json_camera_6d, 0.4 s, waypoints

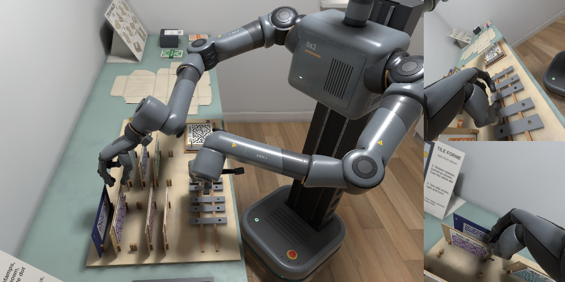R -264 109 860, -2 91 41, -100 1 -7, 14, tips 17 32 123, 25 62 125, 6 62 125, -13 40 66. L -26 139 974, -4 75 66, 25 65 -72, 13, tips 17 -26 108, 26 -67 109, 6 -43 75, -13 -40 67. Base. Camera 814, 3 -76 -65
{"right": {"position": [-0.264, 0.109, 0.860], "rotation": [0.065, 0.413, -0.909, -0.998, 0.010, -0.067], "gripper": 0.014, "thumb": [0.017, 0.032, 0.123], "index": [0.025, 0.062, 0.125], "middle": [0.006, 0.062, 0.125], "ring": [-0.013, 0.040, 0.066]}, "left": {"position": [-0.026, 0.139, 0.974], "rotation": [0.968, -0.136, 0.209, 0.247, 0.646, -0.723], "gripper": 0.013, "thumb": [0.017, -0.026, 0.108], "index": [0.026, -0.067, 0.109], "middle": [0.006, -0.043, 0.075], "ring": [-0.013, -0.040, 0.067]}, "base": [0.000, 0.000, 0.000]}

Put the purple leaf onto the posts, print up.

{"right": {"position": [-0.264, 0.142, 0.887], "rotation": [0.065, 0.412, -0.909, -0.998, 0.011, -0.067], "gripper": 0.002, "thumb": [0.017, 0.037, 0.123], "index": [0.024, 0.054, 0.125], "middle": [0.006, 0.055, 0.125], "ring": [-0.013, 0.040, 0.066]}, "left": {"position": [-0.018, 0.213, 0.922], "rotation": [0.965, -0.144, 0.217, 0.259, 0.637, -0.726], "gripper": 0.013, "thumb": [0.017, -0.026, 0.108], "index": [0.025, -0.067, 0.109], "middle": [0.006, -0.043, 0.074], "ring": [-0.013, -0.040, 0.066]}, "base": [0.000, 0.000, 0.000]}
